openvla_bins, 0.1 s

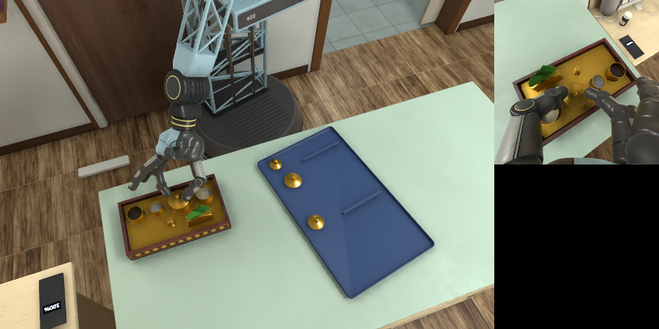R -186 72 964, -16 92 35, -97 -21 13, 29, tips 0 -27 176, 30 109 168, 0 25 178, -30 109 169. Camera 948, -3 -53 -85

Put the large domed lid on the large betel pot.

136 123 124 128 127 126 54 128 128 128 128 131 125 128 128 128 128 131 126
